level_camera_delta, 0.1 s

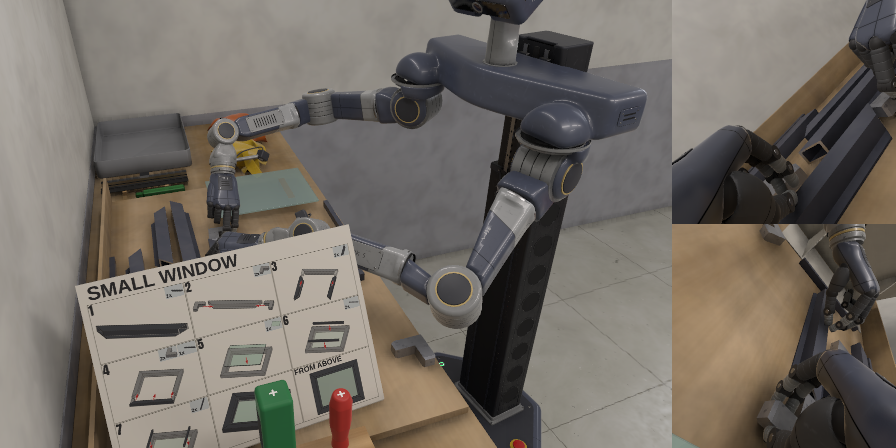R -278 710 1159, -19 98 -6, 28 -1 -96, 18, tips 17 29 125, 24 62 125, 5 61 124, -10 43 56, -22 42 51. L -249 687 953, -49 87 9, 85 50 -17, 0, tips 14 -42 123, 24 -57 125, 6 -57 125, -10 -41 66, -21 -39 59. Base. Camera 749, 0 51 86, 100 1 0

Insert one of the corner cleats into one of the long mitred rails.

R501499492500500500485t500526491i499491497m500489495r500500500l500500500 L499504500500500499508t501509502i500500499m500500499r500500500l500500500 B500500500
